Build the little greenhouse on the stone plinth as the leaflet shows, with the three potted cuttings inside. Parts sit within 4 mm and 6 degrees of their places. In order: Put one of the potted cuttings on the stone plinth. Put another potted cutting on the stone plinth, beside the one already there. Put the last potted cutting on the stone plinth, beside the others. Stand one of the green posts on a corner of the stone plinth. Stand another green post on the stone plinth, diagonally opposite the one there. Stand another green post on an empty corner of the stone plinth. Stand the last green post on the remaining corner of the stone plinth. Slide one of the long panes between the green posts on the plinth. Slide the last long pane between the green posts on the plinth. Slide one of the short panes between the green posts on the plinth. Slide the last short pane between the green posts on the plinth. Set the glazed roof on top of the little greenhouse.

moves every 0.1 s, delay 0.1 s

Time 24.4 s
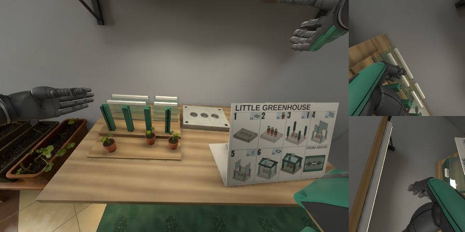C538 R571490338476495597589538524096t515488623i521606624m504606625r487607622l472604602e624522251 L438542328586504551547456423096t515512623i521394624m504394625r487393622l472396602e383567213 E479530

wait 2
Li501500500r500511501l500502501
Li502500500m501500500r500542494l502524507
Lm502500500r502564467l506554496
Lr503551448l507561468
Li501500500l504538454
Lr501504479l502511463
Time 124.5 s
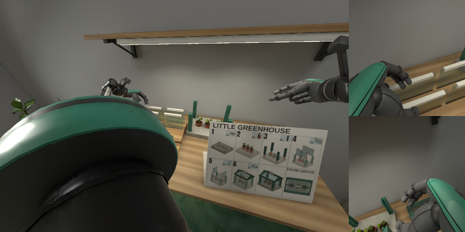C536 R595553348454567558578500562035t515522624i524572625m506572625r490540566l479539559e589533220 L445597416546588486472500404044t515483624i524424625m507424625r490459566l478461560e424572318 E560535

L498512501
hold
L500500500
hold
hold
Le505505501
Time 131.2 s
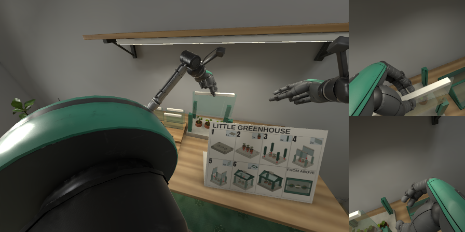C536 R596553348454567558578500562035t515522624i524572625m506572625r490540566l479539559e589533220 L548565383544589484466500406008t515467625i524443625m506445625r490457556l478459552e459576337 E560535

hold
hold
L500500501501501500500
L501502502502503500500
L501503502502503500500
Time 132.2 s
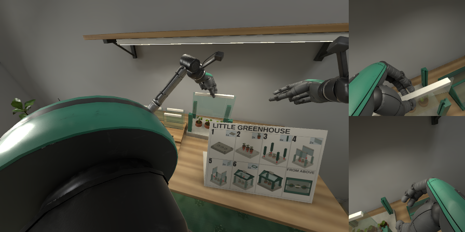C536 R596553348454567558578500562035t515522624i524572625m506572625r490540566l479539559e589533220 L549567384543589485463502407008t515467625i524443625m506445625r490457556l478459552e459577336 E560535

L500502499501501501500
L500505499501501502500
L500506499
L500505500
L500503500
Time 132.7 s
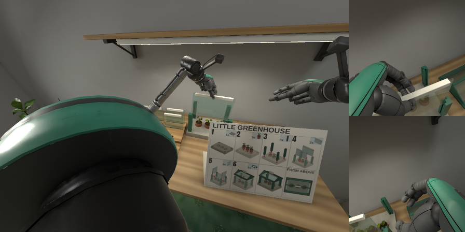C536 R596553348454567558578500562035t515522624i524572625m506572625r490540566l479539559e589533220 L549569384541590485462502408008t515467625i524443626m506445625r490457556l478459552e458577336 E560535

hold
hold
hold
L499492499
L499487499
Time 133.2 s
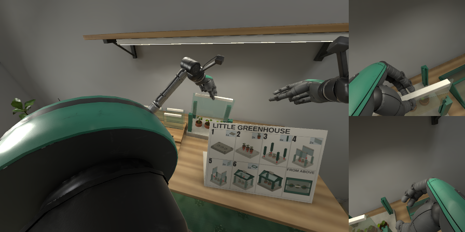C536 R596553348454567558578500562035t515522624i524572625m506572625r490540566l479539559e589533220 L548569384541590485462502408008t515467625i524443626m506445625r490457556l478459552e459577336 E560535

L500489499
hold
hold
hold
hold
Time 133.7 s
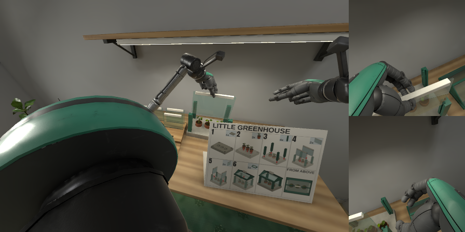C536 R596553348454567558578500562035t515522624i524572625m506572625r490540566l479539559e589533220 L549566383541590485462502408008t515467625i524443626m506445625r490457556l478459552e459576337 E560535

L499500500500500499500
L499501501500500497500
hold
hold
hold
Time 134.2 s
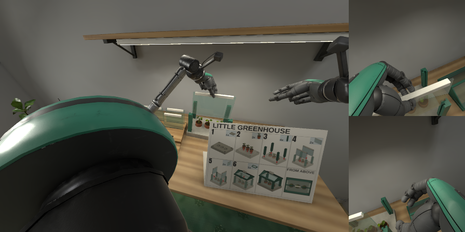C536 R596553348454567558578500562035t515522624i524572625m506572625r490540566l479539559e589533220 L548567384544589485462503408008t515467625i524443626m506445625r490457556l478459552e459577336 E560535

L500502499500499499500
L500504499
L500506499
L500506499
hold
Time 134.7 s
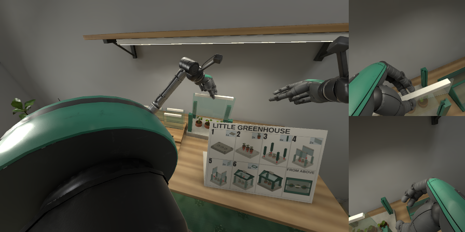C536 R596553348454567558578500562035t515522624i524572625m506572625r490540566l479539559e589533220 L549569384545588485463503407008t515467625i524443626m506445625r490457556l478459552e458579334 E560535

hold
hold
L499510500
L499521500
L500529500499500500500
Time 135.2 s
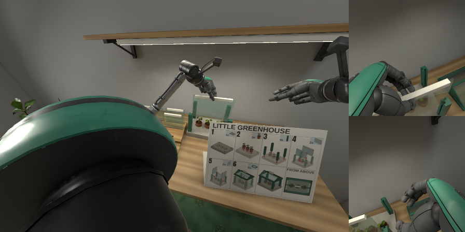C536 R596553348454567558578500562035t515522624i524572625m506572625r490540566l479539559e589533220 L548574384545588485463503407008t515467625i524443626m506445625r490457556l478459552e457581332 E560535

L500530500
L500530500
L500530500
L500530499
L500530499
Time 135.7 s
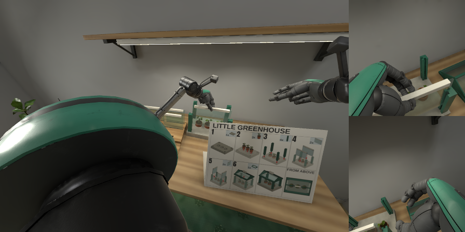C536 R596553348454567558578500562035t515522624i524572625m506572625r490540566l479539559e589533220 L548590384545588485463503407008t515467625i524443626m506445625r490457556l478459552e455588326 E560535

L500529499500500499500
L499527500
L499520500
L500512500
hold
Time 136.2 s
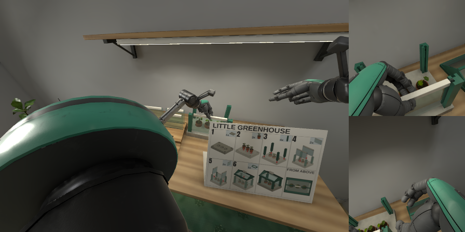C536 R596553348454567558578500562035t515522624i524572625m506572625r490540566l479539559e589533220 L548603384546588485463503407008t515467625i524443626m506445625r490457556l478459552e453592321 E560535

L500501499
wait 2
Lt499494498m500504498
L499498500t500498500i500501500m500501500
L499497500t500501500i500499500m500499500
L499495501t500501500i500498500m500499500
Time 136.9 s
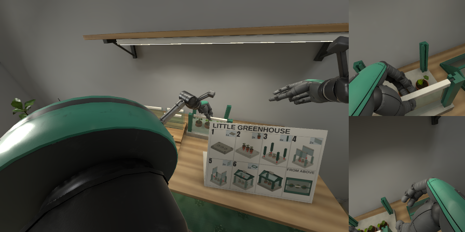C536 R596553348454567558578500562035t515522624i524572625m506572625r490540566l479539559e589533220 L548603384546588485463503407010t515468625i524443626m506444626r490457556l478459552e453592320 E560535

L496487502t500501500i500497500m500498500
L491478503t500502500i500497500m500497500
L481471507501500500500t500505500i500493500m500493500r500501501l500501501
L471469512501499500500t500510500i500489500m500488500r500501504l501502503
L462474517501499500500i500489500m500488500l501502503
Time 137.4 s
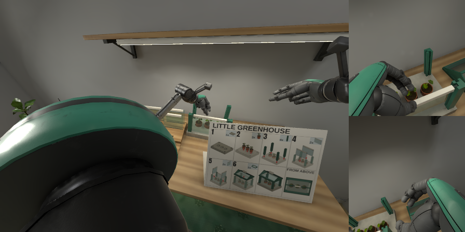C536 R596553348454567558578500562035t515522624i524572625m506572625r490540566l479539559e589533220 L541591387546588486464504407023t515474625i524435626m506436626r490458558l478460553e450589323 E560535

L456480519502499500500r500501507l501501505
L453491521502499500500m500496500
L452500521502499499500r500501505l500500503
L452506522502499499500r500500502l500500502
L452507522502498500500l500500502
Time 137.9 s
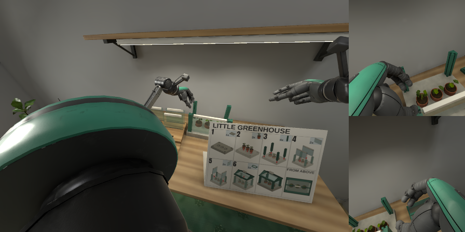C536 R596553348454567558578500562035t515522624i524572625m506572625r490540566l479539559e589533220 L517587399547588490465508406036t515479625i524428626m506428626r490460565l478461558e443588319 E560535

L452506521
L452506521502499500500
L452506522502499500500
L452507522502498500500
L452506521502498500500
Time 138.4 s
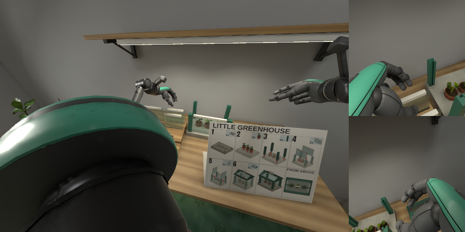C536 R596553348454567558578500562035t515522624i524572625m506572625r490540566l479539559e589533220 L491591411548588494468511406037t515479625i524428626m506428626r490460566l478461560e440587318 E560535

L452506521502499500500
L452505522502499500500
L452506522502498500500
L452506521502498500500
L452506521502498500500
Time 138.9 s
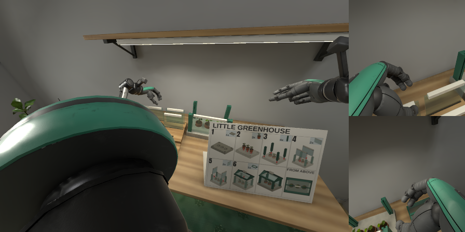C536 R596553348454567558578500562035t515522624i524572625m506572625r490540566l479539559e589533220 L466594423549587498470515406037t515479625i524428626m506428626r490460566l478461560e437582322 E560535

L454506520502499500500
L459508518502499500500
L474513512
L490516505
L498512501501499501500
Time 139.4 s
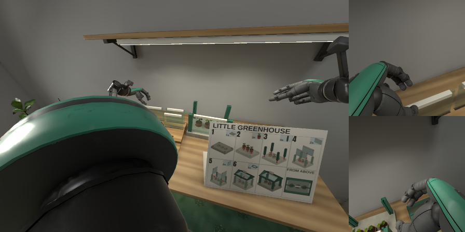C536 R596553348454567558578500562035t515522624i524572625m506572625r490540566l479539559e589533220 L449600430550587501472517406037t515479625i524428626m506428626r490460566l478461560e437574328 E560535

hold
hold
hold
L504510499t500496500i500503500m500503500
L507519498499500499500t501493499i499503499m500503499l501500499
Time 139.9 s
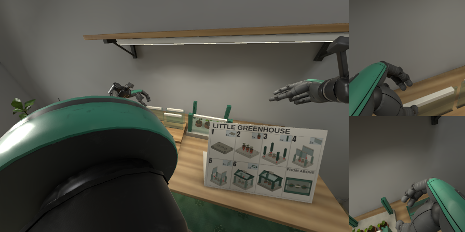C536 R596553348454567558578500562035t515522624i524572625m506572625r490540566l479539559e589533220 L449602430549587502472518406035t515479625i524429626m506428626r490460566l478461560e437576327 E560535

L508522498t500497500i500502500m500502500l501500500
L507518498m500501500
L504512498t500501500
hold
hold
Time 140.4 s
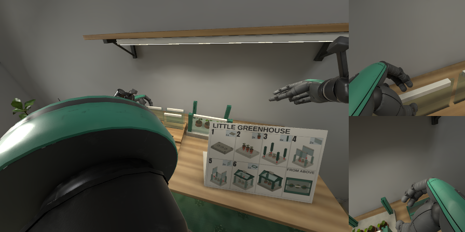C536 R596553348454567558578500562035t515522624i524572625m506572625r490540566l479539559e589533220 L452610429550587501472517405030t515475625i524430626m506431625r490460566l479461559e439579326 E560535

hold
Lt500495500i500506500m500505500
hold
Lt500495500i500506500m500505500
Lt500495500i500506500m500505500
Lt500496500i500506500m500505500
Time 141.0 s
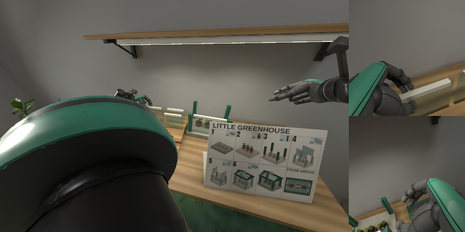C536 R596553348454567558578500562035t515522624i524572625m506572625r490540566l479539559e589533220 L452610429550587501472517405017t515470625i524438626m506437625r490460566l479461559e439579326 E560535

Lt500495500i500506500m500505500
Lt500495500i500507500m500505500
Lt500500499i499502500m500505500
Li499501499m500506500
Lt500497499i499502498m500501499
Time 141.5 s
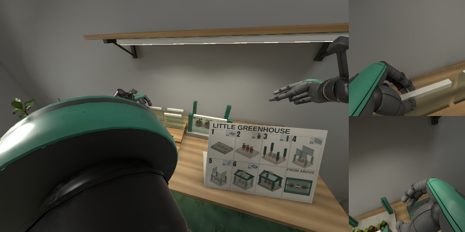C536 R596553348454567558578500562035t515522624i524572625m506572625r490540566l479539559e589533220 L452610429550587501472517405010t515469624i524443626m506444626r490460566l479461559e439579326 E560535

Lt500491499i500506499m500501499
Lt501487497i499507498m500502498r500500497l500500497
L500495500t501489497
L500487500i498508497m500504498r500500497
L499479497r500500497l501499498
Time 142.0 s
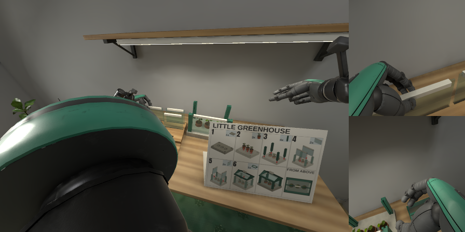C536 R596553348454567558578500562035t515522624i524572625m506572625r490540566l479539559e589533220 L452608429550587501472517405008t515467625i524444626m507444625r490460563l479461557e439578326 E560535

L497476491i499507498l501499498
L494478479
L490482464r500499497l500500498e485517470
L490486453
L496486448
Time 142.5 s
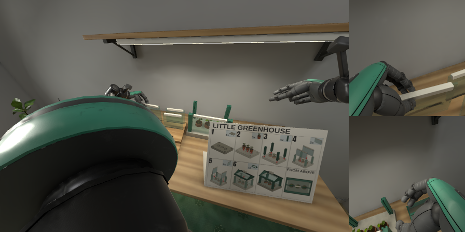C536 R596553348454567558578500562035t515522624i524572625m506572625r490540566l479539559e589533220 L448598416549587502473517405008t514467625i524445626m507444625r490459559l479460554e433584315 E560535

L509484452t503490497r500499498l500499498
L525484459
L539485468
L547486476
L550487480
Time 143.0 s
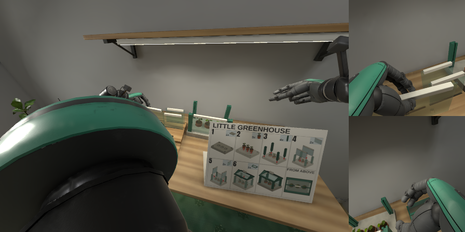C536 R595553348454567558578500562035t515522624i524572625m506572625r490540566l479539559e589533220 L462590396549587502473517405008t515467625i524445626m507444625r490458557l478459552e434594300 E560535

L550487481
L550486481
L550485482
L550483484
L550481487
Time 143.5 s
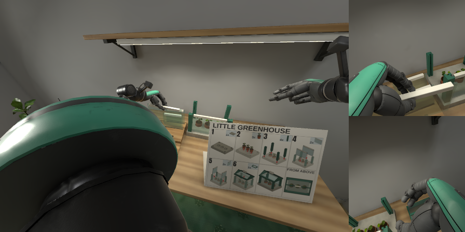C536 R595553348454567558578500562035t515522624i524572625m506572625r490540566l479539559e589533220 L488583386549587501472517405008t515467625i525445626m507444625r490458557l478459552e438597299 E560535

L549479489
L548478490
L548476492501500500500
L548475494
L548475497t504490498i498507498r500499499
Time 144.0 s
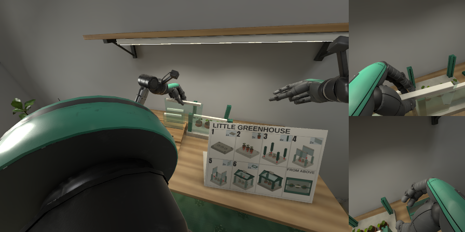C536 R595553348454567558578500562035t515522624i524572625m506572625r490540566l479539559e589533220 L514572381549587501472517406008t515467625i525445626m507444625r490458557l478459552e442593312 E560535

L548476502
L547479511
L545484521500501499500
L540490531500502499500
L536496539m499502499
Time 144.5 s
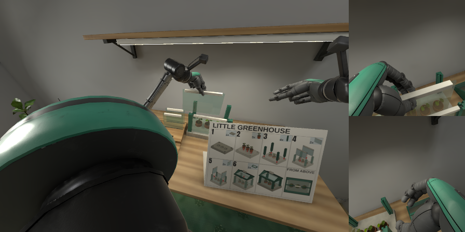C536 R595553348454567558578500562035t515522624i524572625m506572625r490540566l479539559e589533220 L539563389549587500471517406008t516468625i524445626m507444625r490457556l478459552e451580332 E560535

L532499544501501500500
L531500546501501500500
L530500545501502499500
L529500543
L525502535501501499500
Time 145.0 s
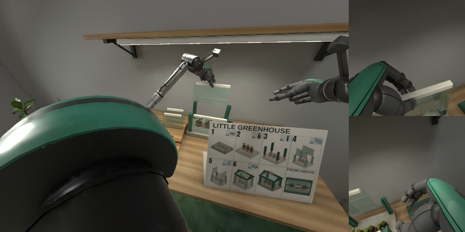C536 R595553348454567558578500562035t515522624i524572625m506572625r490540566l479539559e589533220 L556563411549587499468517407008t516467625i524445626m506444625r490457556l478459552e466567343 E560535

L518505524
L510506513
L504503505
hold
hold
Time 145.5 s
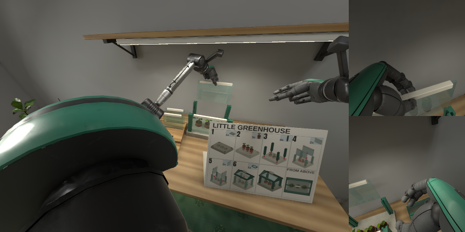C536 R595553348454567558578500562035t515522624i524572625m506572625r490540566l479539559e589533220 L561565418549587499468517407008t516467625i524445626m506444625r490457556l478459552e473565344 E560535

hold
L500501500497499501500
L500503501495498501500
L500504501495498501500
L500505501496499501500
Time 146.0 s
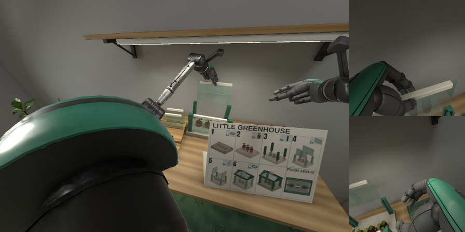C536 R595553348454567558578500562035t515522624i524572625m506572625r490540566l479539559e589533220 L561567419548588495469512406008t516467625i524445626m506444625r490457556l478459552e475565344 E560535

hold
hold
L499500499t502489497m500501500
hold
hold
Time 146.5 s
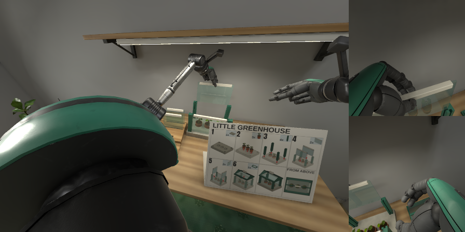C536 R595553348454567558578500562035t515522624i524572625m506572625r490540566l479539559e589533220 L561568419548588494470510405008t515467625i524445626m506443626r490457556l478459552e476565344 E560535

L500501499500499500500
L500503499500498500500
L500505499
L500505500
hold
